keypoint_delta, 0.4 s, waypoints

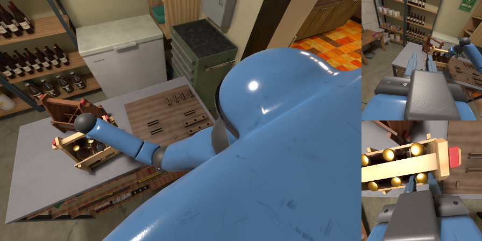R -390 678 351, -20 94 29, 83 0 55, 34. L -452 433 -194, -53 13 84, 84 -5 54, 26. Base. Camera 878, 0 84 54, 100 0 0

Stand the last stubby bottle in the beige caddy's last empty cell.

R520480485 L501499499 B500500500
